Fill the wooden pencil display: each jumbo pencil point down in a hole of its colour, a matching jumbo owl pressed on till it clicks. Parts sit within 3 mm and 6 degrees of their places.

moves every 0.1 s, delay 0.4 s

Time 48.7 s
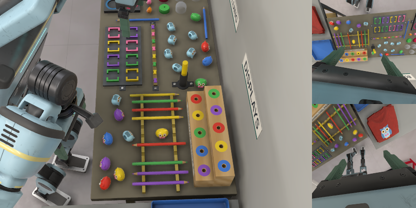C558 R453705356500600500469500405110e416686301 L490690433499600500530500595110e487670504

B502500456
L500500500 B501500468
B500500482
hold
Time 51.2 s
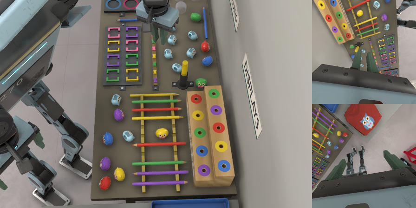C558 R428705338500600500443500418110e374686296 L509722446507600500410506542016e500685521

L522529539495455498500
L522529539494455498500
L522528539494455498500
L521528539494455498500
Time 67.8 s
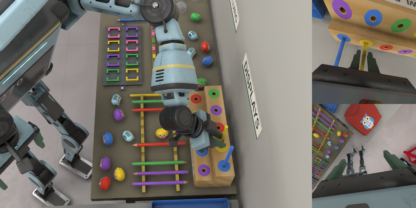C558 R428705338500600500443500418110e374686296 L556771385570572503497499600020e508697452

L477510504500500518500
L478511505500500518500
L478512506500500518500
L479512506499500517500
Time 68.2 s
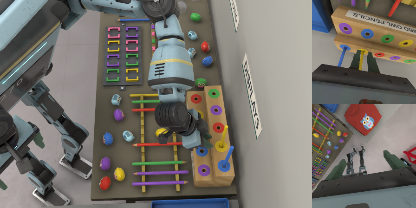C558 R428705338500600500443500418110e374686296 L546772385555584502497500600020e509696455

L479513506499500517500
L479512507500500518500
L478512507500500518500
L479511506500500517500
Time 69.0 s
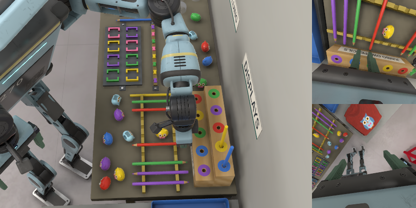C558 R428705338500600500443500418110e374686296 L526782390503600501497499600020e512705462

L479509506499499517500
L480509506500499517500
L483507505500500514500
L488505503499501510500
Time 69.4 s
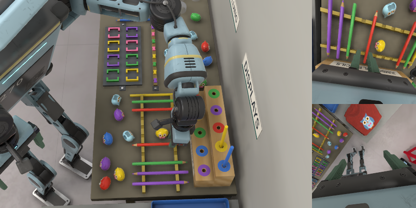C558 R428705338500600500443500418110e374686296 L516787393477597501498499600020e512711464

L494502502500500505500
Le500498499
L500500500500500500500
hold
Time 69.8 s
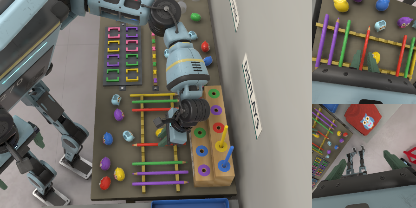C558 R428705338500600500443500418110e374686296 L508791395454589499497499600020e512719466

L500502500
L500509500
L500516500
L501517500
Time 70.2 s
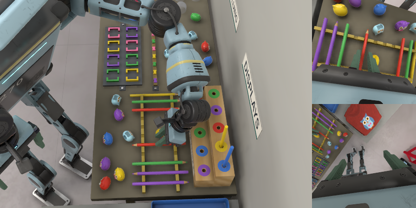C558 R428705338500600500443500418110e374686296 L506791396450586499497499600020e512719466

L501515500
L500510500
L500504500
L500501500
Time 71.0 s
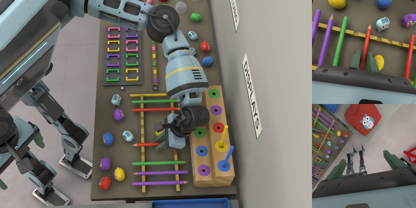C558 R428705338500600500443500418110e374686296 L506799396450586499497499600020e511724464

hold
L500499500
L501491500500500497500
L502481500500500494500
L505477500500500488500
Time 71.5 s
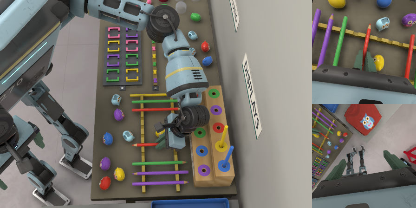C558 R428705338500600500443500418110e374686296 L506799396450586499497499600009e511724464

L508477501501500484500
L512477501501500482500
L515478502501500481500e502471505
L518479502500500481500e501471504
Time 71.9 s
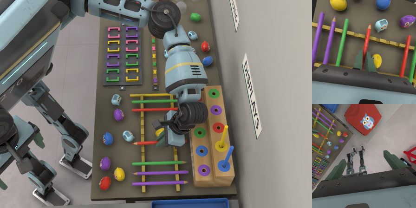C558 R428705338500600500443500418110e374686296 L507794396456590499497500600009e511721466

L520480502500500482500e500475503
L521482503501500482500e500482502
L523482502501500481500e499482502
L523482503501500481500
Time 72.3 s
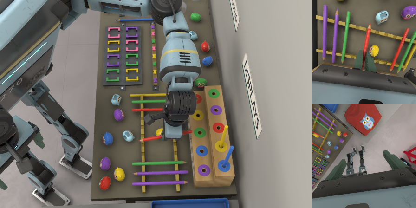C558 R428705338500600500443500418110e374686296 L513784396483599500497499600009e513709469

L523480502500500481500
L522482503501500482500
L523481503501500482500
L523480502501500481500
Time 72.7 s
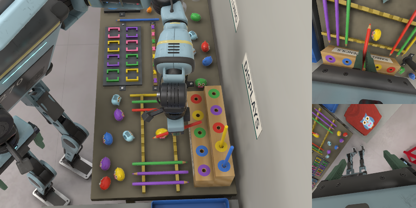C558 R428705338500600500443500418110e374686296 L521777397508600501497499600009e513699470

L523480502500500481500
L523481503500500481500
L524482503501500481500
L525484503501500481500
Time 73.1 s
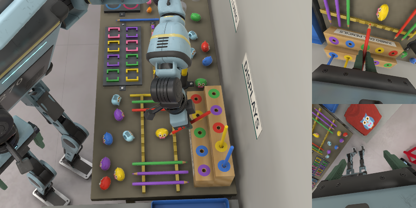C558 R428705338500600500443500418110e374686296 L533768399539592502497499600009e512692470

L526486503500500482500
L527488503500500482500
L526490503501500482500
L522494503501500484500
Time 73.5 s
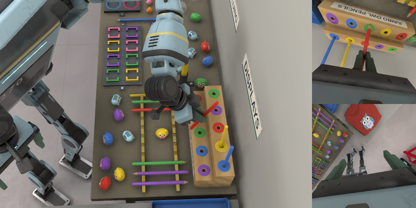C558 R428705338500600500443500418110e374686296 L543759400564577503497499600009e511688470

L517496502500500488500
L509498501500500494500
hold
hold
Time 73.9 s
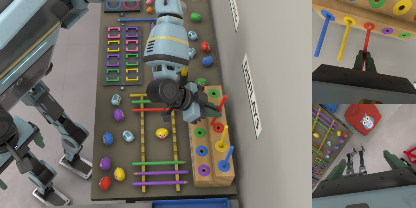C558 R428705338500600500443500418110e374686296 L555754401582557503497499600009e511687468

L499510499e500503496
L500520499e501509494
L500526500e501512492
L500527500e501514493
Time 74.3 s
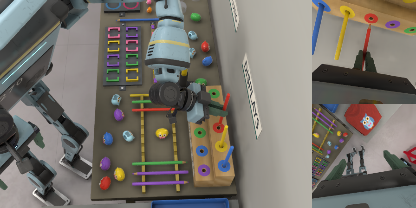C558 R428705338500600500443500418110e374686296 L558754402586550503497499600009e511688467

L500524499
L500522500
L500513500
L500505500500500500511
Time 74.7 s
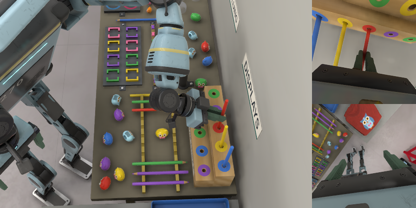C558 R428705338500600500443500418110e374687296 L558762401586550503497499600009e511692465

hold
hold
hold
L498500500
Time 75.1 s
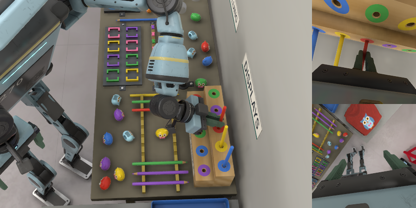C558 R428705338500600500443500418110e374686296 L558770401586550503497499600010e511697462

L489501500500500502500
L480501499499500505500
L475503498499500511500
L475505496500500516500
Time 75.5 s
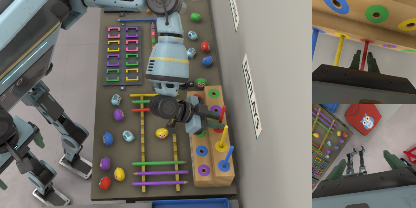C558 R428705338500600500443500418110e374686296 L558770401586550503497499600020e511697462

L477507494500500519500
L478509491499500520500
L479510488499500519500
L480511487500500519500
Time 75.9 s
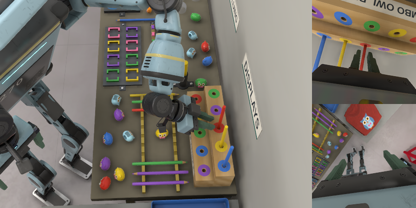C558 R428705338500600500443500418110e374686296 L551771401582558503497500600020e512696463

L481512486500500519500
L482512485499501519500
L482511485499500519500
L482511485500500519500
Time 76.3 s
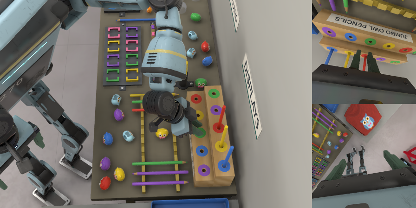C558 R428705338500600500443500418110e374686296 L540775396559581502497500600020e512696464

L481511485500500519500
L481510485499500519500
L482510485499500518500
L482510485500500518500
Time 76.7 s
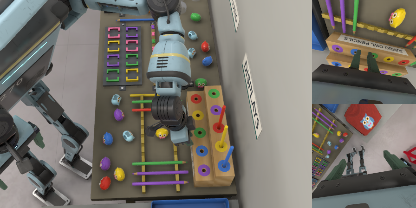C558 R428705338500600500443500418110e374686296 L531780390533594502497499600020e511700461

L482509485500500519500
L481508485499500519500
L481509485499500518500
L482508486499500518500
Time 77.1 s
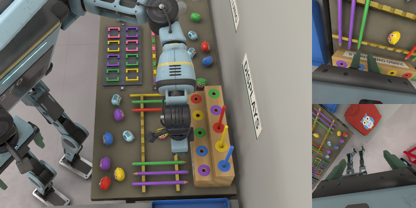C558 R428705338500600500443500418110e374686296 L523785383505600501497499600020e510706456

L482507485500500519500
L482507485500500518500
L485506488499500515500
L489504491499500511500
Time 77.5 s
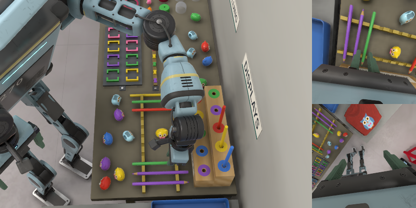C558 R428705338500600500443500418110e374686296 L515788376476597500497499600020e507715449

L494502495500500506500
hold
hold
hold
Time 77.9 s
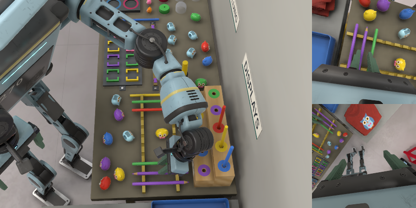C558 R428705338500600500443500418110e374686296 L508791371452588499497500600020e501723439

hold
L501500500
L502500500
hold
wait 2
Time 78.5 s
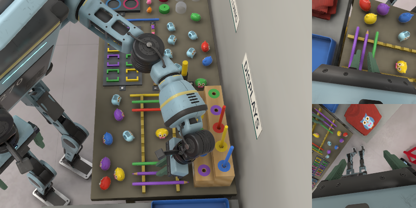C558 R428705338500600500443500418110e374686296 L507791370449586499497499600020e499725435

L500509500
L500517501
L500518501
L500515500
L500510499
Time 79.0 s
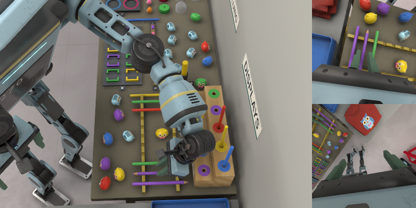C558 R428705338500600500443500418110e374686296 L507791370449586499497499600020e498725435

L500504500
hold
hold
hold
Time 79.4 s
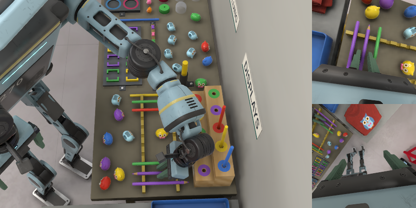C558 R428705338500600500443500418110e374686296 L507799370449586499497499600020e495729433

L500500499500500500487
hold
L500500500
hold
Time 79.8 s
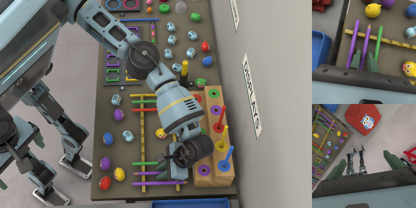C558 R428705338500600500443500418110e374686296 L507800370449586499497499600020e495729432

hold
hold
hold
hold
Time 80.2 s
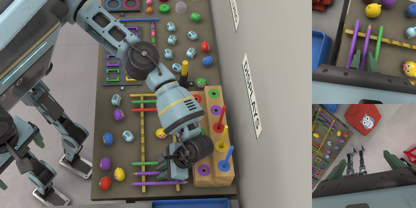C558 R428705338500600500443500418110e374686296 L507800370449586499497499600020e494729432

L501494500500500498500
L501484500500500495500
L504475502500500491500
L506471504500500486500
L509470507501500483500e519465523
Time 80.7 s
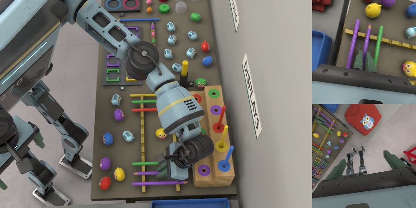C558 R428705338500600500443500418110e374686296 L507800370449586499497499600009e494729432

L513471511501500482500
L516473514500500482500
L519476517500500482500
L521479520501500482500
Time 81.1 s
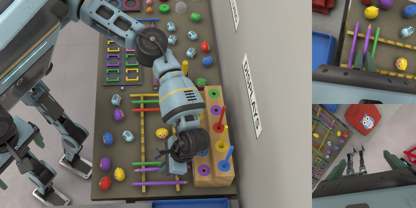C558 R428705338500600500443500418110e374686296 L509792370459591499497499600009e503721441

L522481521501500481500
L523482521501500481500
L523483522501500482500
L524483523501500482500
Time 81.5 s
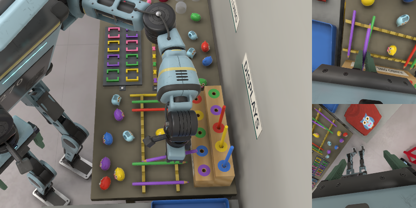C558 R428705338500600500443500418110e374687296 L515779375486599500497500600009e508706451

L524482523501500482500
L523482523501500481500
L523484523500500481500e500484519
L524485523500500482500e500485517
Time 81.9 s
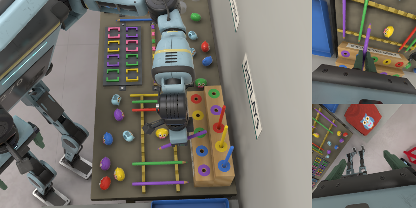C558 R428705338500600500443500418110e374687296 L525771385515599501497499600009e511696460

L525486524501500482500
L525488525501500481500
L525489525501500481500
L524491525501500481500
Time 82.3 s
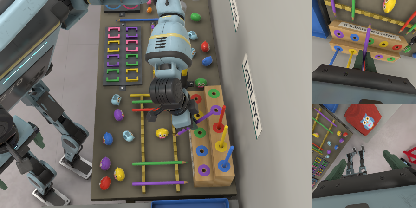C558 R428705338500600500443500418110e374686296 L536762396546589502497500600009e511689469

L524492525500500481500
L522494523500500483500
L517496518500500487500
L511497511501500492500
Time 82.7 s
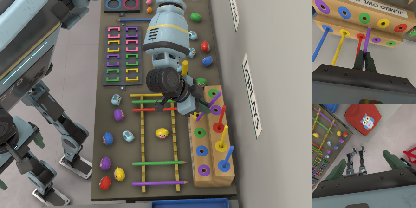C558 R428705338500600500443500418110e374687296 L547757407569572503497499600009e511686477

L505499505501500496500
hold
hold
hold
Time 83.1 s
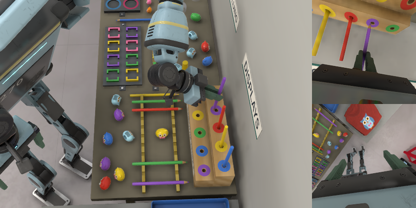C558 R428705338500600500443500418110e374687296 L557754417585553502497500600009e512687483

hold
hold
L499500500
hold
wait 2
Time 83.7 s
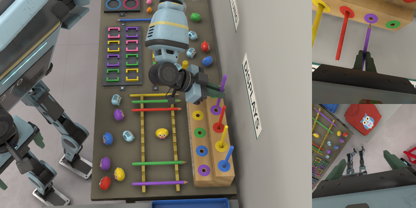C558 R428705338500600500443500418110e374687296 L558754418587550503497499600009e512687484

L500509499
L500519499
L500526500e503513492
L500528500e502511489
L500525500e502513491
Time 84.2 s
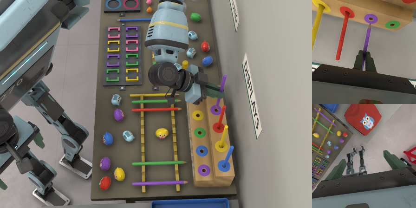C558 R428705338500600500443500418110e374687296 L558754418586550503497499600009e512687484

L500519500499500500500e502513495
L499515501e501508495
L500505500500500500511e500502498
hold
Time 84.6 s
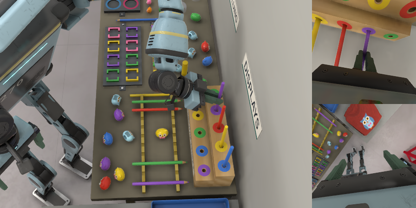C558 R428705338500600500443500418110e374687296 L558763418586550503497499600009e513692480

hold
hold
L498499500499499500500
L488500499495497500500
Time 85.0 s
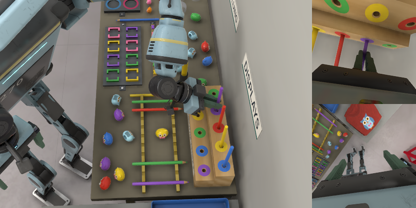C558 R429705338500600500443500418110e374686296 L558770418587550503497500600009e513695478

L476501498488493501500
L469503494474484502500
L468506490461476503500
L470510484456473503500
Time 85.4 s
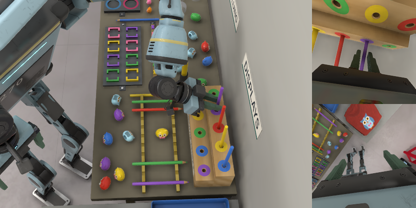C558 R428705338500600500443500418110e374686296 L557770418586550503496500600020e513696478

L473512479456472503500
L476513476457471503500
L477514474457470503500e496531480
L477514474458469503500
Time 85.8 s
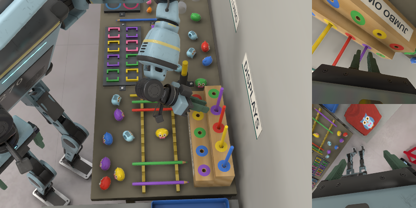C558 R428705338500600500443500418110e374686296 L545771416584553503474536590020e514702478

L477513474458469503500
L476514475458468503500
L476514475459467503500
L477514474460467503500
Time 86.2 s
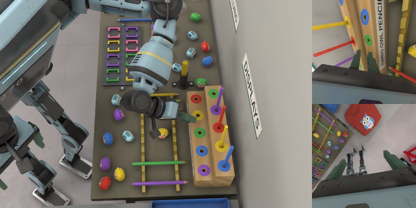C558 R428705338500600500443500418110e374686296 L534777405581559503443577530020e513717472

L477513474461467503500
L477513475462466503500e481526478
L478513476463466503500e487510475
L481511479469471502500e493497477
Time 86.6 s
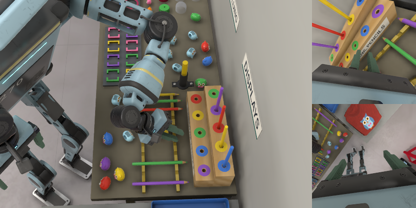C558 R428705338500600500443500418110e374686296 L525782396577564503442572461020e508733463

L486508484477478502500e496492481
L492504491486487501500e498493490
hold
hold
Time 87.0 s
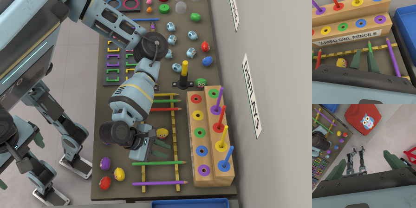C558 R428705338500600500443500418110e374686296 L513789383572569503482523404020e500743453

hold
L500508500e501498499
L500516500e501495496
L500517500e500494495
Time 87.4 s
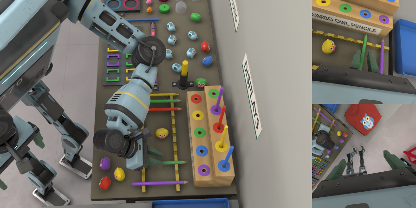C558 R428705338500600500443500418110e374686296 L509791378571571503504500400020e499741447

L500514500e500493495
L500509500e501494496
L500504500500500500487e501494497
L500501500
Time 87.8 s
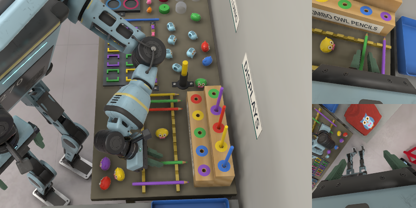C558 R428705338500600500443500418110e374687296 L509795379571571503503501400020e499740447

hold
hold
L500499501501501501500
L500487501506506501500e506484498
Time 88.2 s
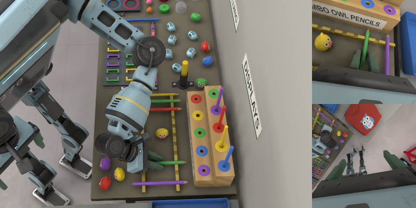C558 R428705338500600500443500418110e374686296 L509799379571570503503501400020e499737445

L502473502512512500500e510472498
L506461507523523500500
L511456513533532501500
L518459521536535501500
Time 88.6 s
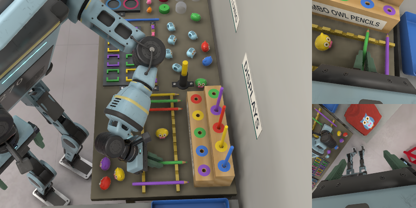C558 R428705338500600500443500418110e374686296 L509799379571571503503501400009e500737445

L525465529537536501500
L528472533537536501500
L530475535537537501500
L530476536537537501500e506459538
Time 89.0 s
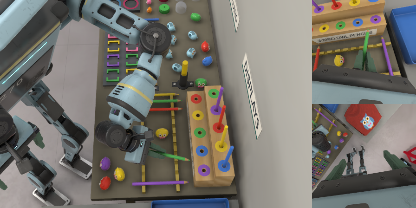C558 R428705338500600500443500418110e374686296 L512783382571571502470533410009e505721446

L530477535537536501500
L530478535536535501500
L529480535536535501500
L529482535535534501500
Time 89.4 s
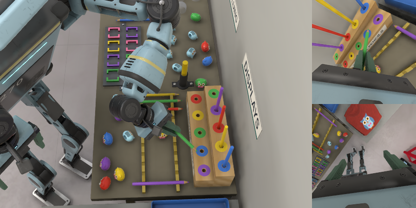C558 R428705338500600500443500418110e374686296 L524770396571571502434568468009e511702461

L530485535534534501500e492476535
L530488535534534501500e491480533
L530491535534533501500e491485531
L528493532530530500500e493495531
